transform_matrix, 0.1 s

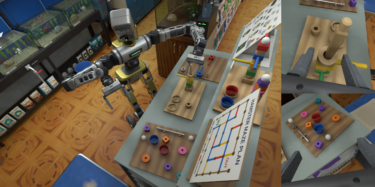R 434 -320 245, 77 0 -64, 0 -100 0, 110. L 482 198 175, 32 -70 -64, -91 -42 1, 54. Base. Camera 1071 -462 1010, -60 27 -75, 55 82 -16
right matrix: 0.642 0.003 0.766 0.434 0.004 -1.000 0.002 -0.320 0.766 0.002 -0.642 0.245; gripper: 0.110
left matrix: 0.277 -0.907 0.318 0.482 -0.580 -0.421 -0.697 0.198 0.766 0.009 -0.642 0.175; gripper: 0.054
base: 0.000 0.000 0.000

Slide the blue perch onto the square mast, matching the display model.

right matrix: 0.642 0.004 0.767 0.434 0.004 -1.000 0.002 -0.320 0.767 0.002 -0.642 0.245
left matrix: 0.279 -0.907 0.316 0.471 -0.595 -0.421 -0.685 0.223 0.754 0.003 -0.657 0.189
